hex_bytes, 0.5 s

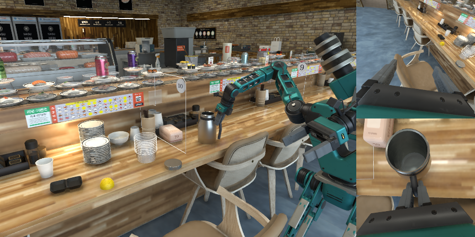R 221 466 1317, -27 93 26, 69 0 72, 16. L 341 312 648, -87 47 -12, -14 0 99, 94. Camera 1325, 0 32 95, 100 1 0

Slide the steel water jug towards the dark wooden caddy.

7FD7FE7FE8047FE7F398C800800800800800800000
